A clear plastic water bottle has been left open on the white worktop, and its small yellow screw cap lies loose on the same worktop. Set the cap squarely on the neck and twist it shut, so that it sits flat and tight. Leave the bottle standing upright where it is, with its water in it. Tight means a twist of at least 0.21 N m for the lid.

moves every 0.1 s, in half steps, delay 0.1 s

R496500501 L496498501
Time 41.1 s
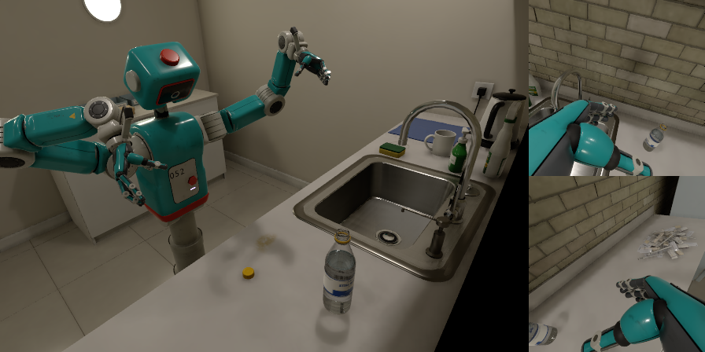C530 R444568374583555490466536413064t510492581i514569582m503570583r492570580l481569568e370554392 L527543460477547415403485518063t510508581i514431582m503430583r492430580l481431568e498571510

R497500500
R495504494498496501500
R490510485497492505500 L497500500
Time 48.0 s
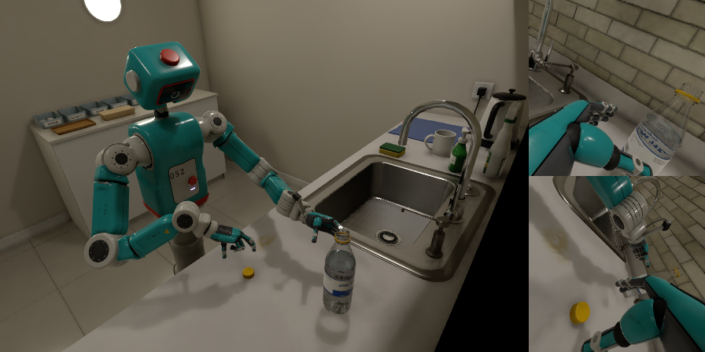C530 R475636400525596490597475509064t510492581i516569582m504570583r493527547l486526543e399623392 L531623393506514401400501494063t510508581i514431582m503430583r492430580l481431568e489621475

Rl500500498 Lt500501500i500499500
Rr500500498l500500499 Lt500505498i500494497m500497498r500499499
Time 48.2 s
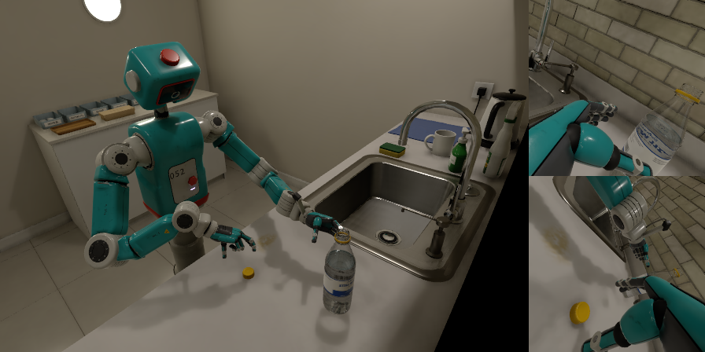C530 R475636400525596490597475509064t510492581i516569582m504570583r493527545l486526540e399623392 L531623393506514401400501494063t510508581i514430582m503430583r492430580l481431568e489621475

Lt499511494i500488493m500490495r500494497l500497498
Lt500514491i500485490m500485491r500489494l500494496
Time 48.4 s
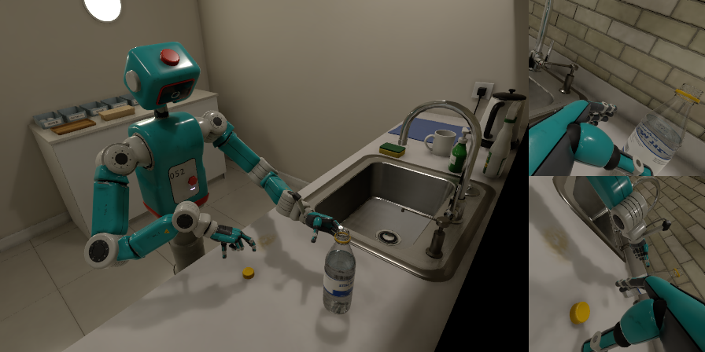C530 R475636400525596490597475509064t510492581i516569582m504570583r493526544l486526540e399623392 L531623393506514401400501494063t510512579i514427581m503427581r492428579l481431567e489621475

Lt499512491i500486490m500486491r500487492l499489490
Lt499507493i500491492m500491493r500488491l498488489
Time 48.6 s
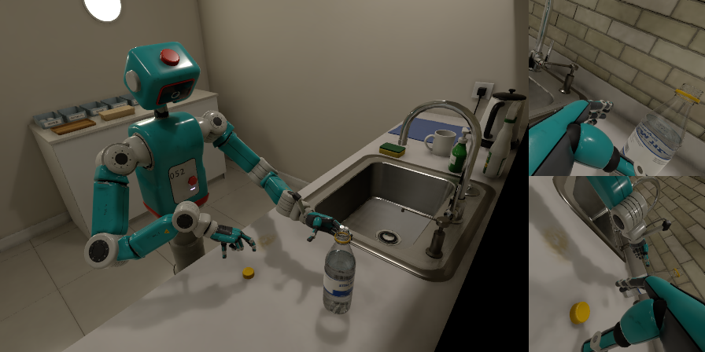C530 R475636400525596490597475509064t510492581i516569582m504570583r494526544l486526540e399623392 L531623393506514401400501494063t509520575i514420577m503419576r492422576l481428565e489621475

Li500494494
Lt501501498i500496496m500498498r500496496l499496495
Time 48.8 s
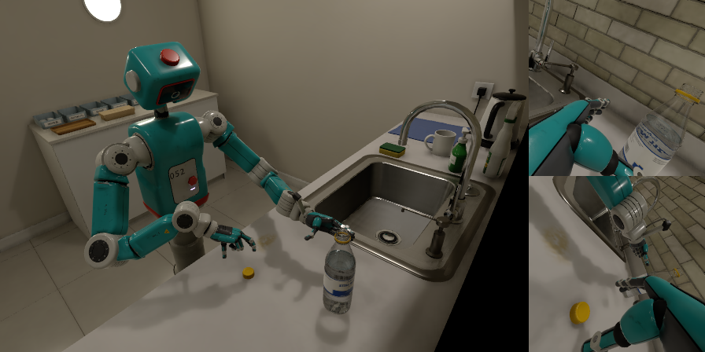C530 R475636400525596490597475509064t510492581i516569582m504570583r494526544l486526540e399623392 L531623393506514401400501494063t509524571i514415574m503413572r492415571l480420558e489621475

Li500497496l499497497
Li500498497
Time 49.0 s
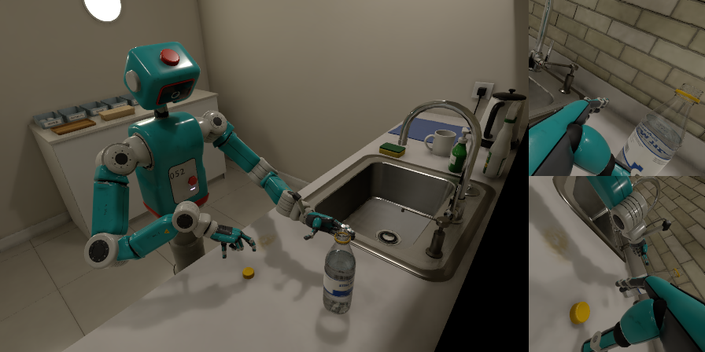C530 R475636400525596490597475509064t510492581i516569582m504570583r494526544l486526540e399623392 L531623393506514401400501494063t510524570i514414572m503412571r492412568l480418556e489621475

Li500498497
Li500499497
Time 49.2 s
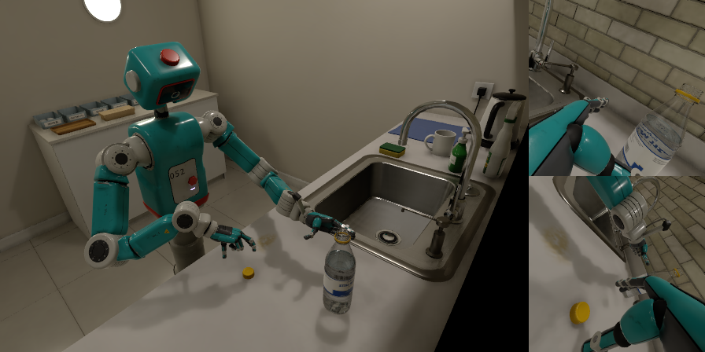C530 R475636400525596490597475509064t510492581i516569582m504570583r494526544l486526540e399623392 L531623393506514401400501494063t510524569i513413572m503412571r492412568l479417554e489621475

hold
hold
